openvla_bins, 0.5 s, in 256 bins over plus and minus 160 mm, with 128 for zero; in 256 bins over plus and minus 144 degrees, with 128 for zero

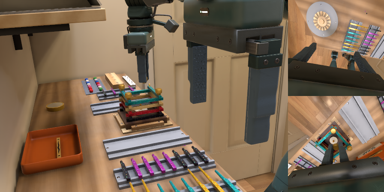R -1 -52 760, 5 95 32, -22 32 -92, 17. L 89 14 319, 5 95 32, -28 -29 91, 110. Base. Camera 322, -6 -95 -32

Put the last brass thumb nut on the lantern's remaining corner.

138 120 177 126 89 115 23 128 128 128 128 128 128 255 128 128 128
